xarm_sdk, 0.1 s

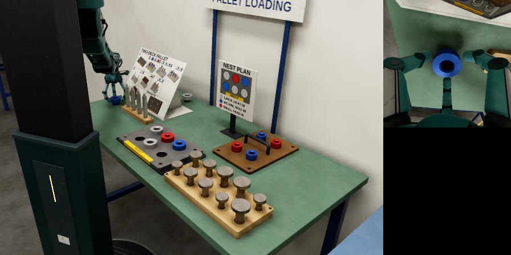R 620 275 858, 0 0 -100, -79 -62 0, 66, tips 0 -41 152, 36 21 152, -36 21 152. Base. Camera -803 -680 1511, 84 30 -45, 35 -94 1
arm.set_servo_cartesian([619.6, 275.0, 858.5, -179.8, 0.0, -52.0])
arm.set_gripper_position(379)
arm.move_thumb(0.0, -41.2, 152.0)
arm.move_index(35.7, 20.6, 151.8)
arm.move_middle(-35.6, 20.6, 152.2)
base.move(0.0, 0.0, 0.0)

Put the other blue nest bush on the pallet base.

arm.set_servo_cartesian([619.9, 274.9, 854.7, -179.6, -0.1, -52.0])
arm.move_thumb(0.0, -41.3, 151.9)
arm.move_index(35.8, 20.8, 151.8)
arm.move_middle(-35.5, 21.0, 152.1)
base.move(-0.1, 0.0, 0.0)
